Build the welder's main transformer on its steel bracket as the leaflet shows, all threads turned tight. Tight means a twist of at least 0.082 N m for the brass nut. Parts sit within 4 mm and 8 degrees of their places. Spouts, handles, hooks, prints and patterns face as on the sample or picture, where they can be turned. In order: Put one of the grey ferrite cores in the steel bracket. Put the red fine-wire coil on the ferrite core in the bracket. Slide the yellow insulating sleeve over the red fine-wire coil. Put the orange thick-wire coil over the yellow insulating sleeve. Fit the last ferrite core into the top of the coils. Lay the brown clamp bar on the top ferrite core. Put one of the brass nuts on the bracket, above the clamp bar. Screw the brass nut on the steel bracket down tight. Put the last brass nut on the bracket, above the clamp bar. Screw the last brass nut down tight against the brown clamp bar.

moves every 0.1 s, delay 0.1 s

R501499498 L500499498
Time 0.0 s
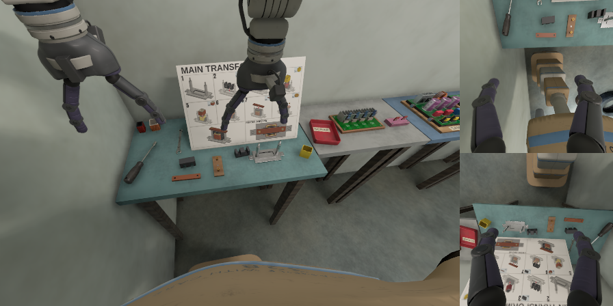C551 R515568330500600500402500483126t500426646i500574647e562487300 L447555315500600500598500518126t500575646i500426647e422475261 E491551

R504499498
R509499498
R517499497
R525499496
R525499496
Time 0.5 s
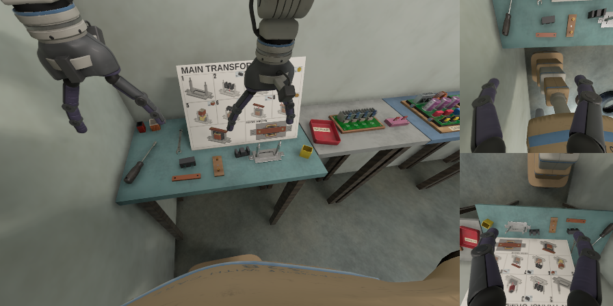C551 R520568330500600500402500483126t500426646i500574647e566487300 L447555315500600500598500518126t500575646i500426647e422475261 E491551

R518499497
R510499498
hold
hold
L500499499
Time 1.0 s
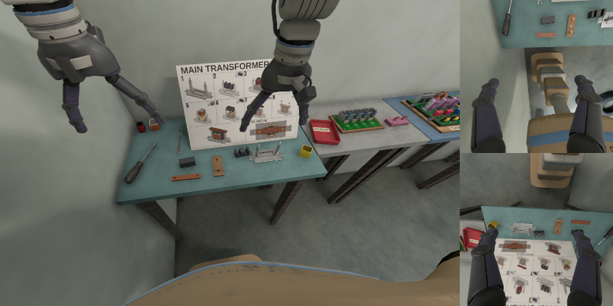C551 R526568329500600500402500483126t500426646i500574647e573487300 L447555315500600500598500518126t500575646i500426647e422475261 E491551

hold
hold
R500498498
R500497497
hold
hold
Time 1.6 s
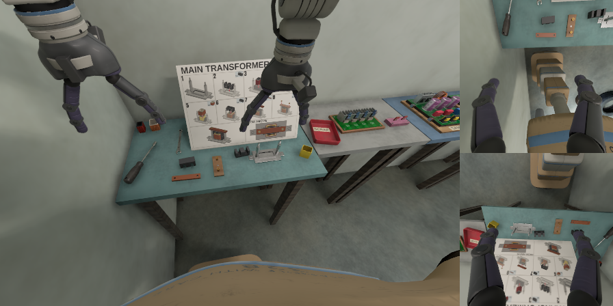C551 R526568329500600500402500483126t500426646i500574647e573487300 L447555315500600500598500518126t500575646i500426647e422475261 E491551

hold
hold
B504497496
B510493488
B516487480
B522483473
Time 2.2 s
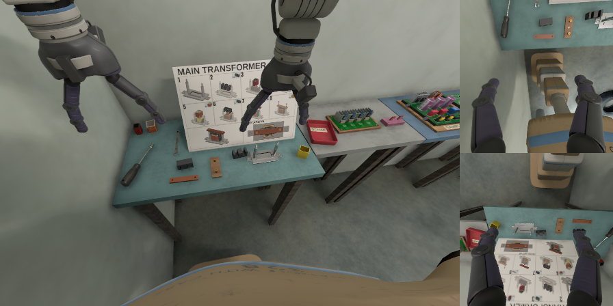C551 R526567329500600500402500483126t500426646i500574647e573487300 L447555316500600500598500518126t500575646i500426647e422475261 E491551

B528478466
B533474459
B537470454
B539468451
B541467449
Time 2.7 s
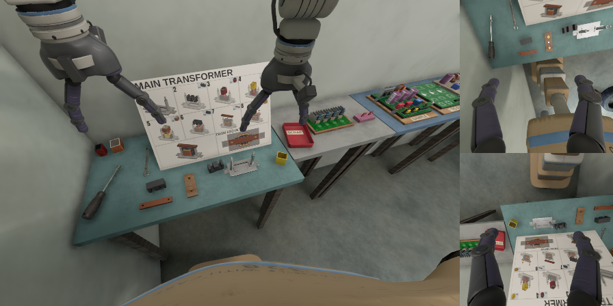C551 R526568329500600500402500483126t500426646i500574647e571487299 L447556315500600500598500518126t500575646i500426647e421475257 E491551

B542466447
B542466448
B541466449
B538469453
B534473457
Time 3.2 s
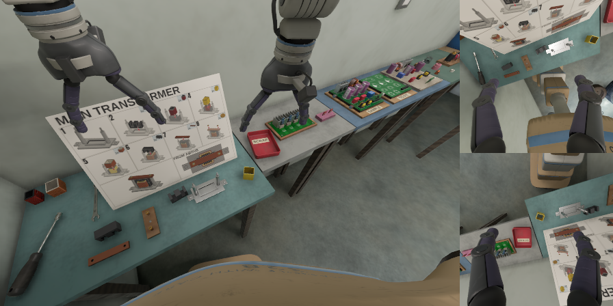C551 R526568329500600500402500483126t500426646i500574647e571487298 L447555315500600500598500518126t500575646i500426647e420475256 E491551

B530477463
B526480469
B519485477
B513490484
B506495492
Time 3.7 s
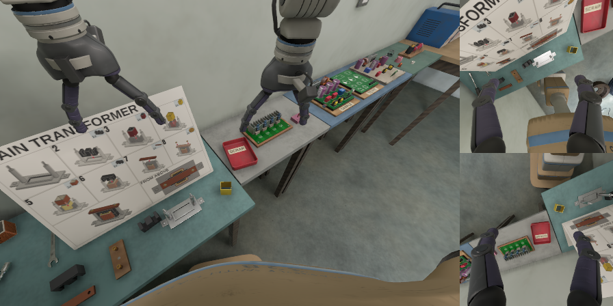C552 R526568328500600500402500483126t500426646i500574647e572486298 L447555315500600500598500518126t500575646i500426647e421475258 E491551

hold
hold
hold
hold
hold
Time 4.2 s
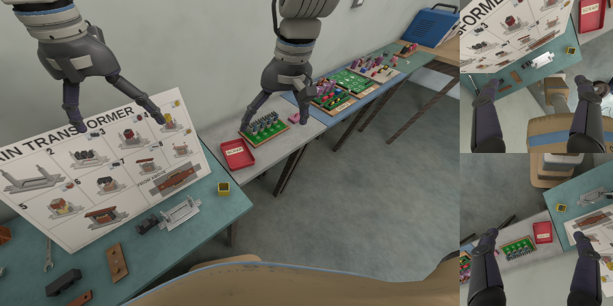C551 R526567329500600500402500483126t500426646i500574647e573487300 L447555315500600500598500518126t500575646i500426647e422475261 E491551

hold
hold
hold
E505500
E526502
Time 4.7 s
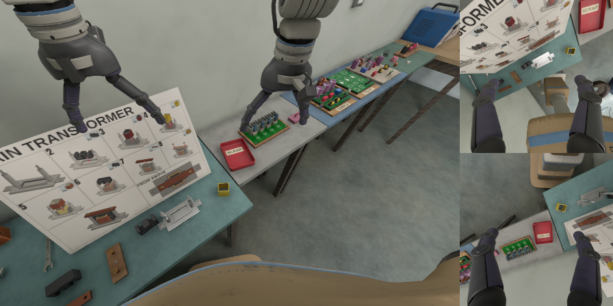C551 R526568329500600500402500483126t500426646i500574647e573487300 L447555315500600500598500518126t500575646i500426647e422475261 E491551

E558504
E592507
E617509
E626510
E616509
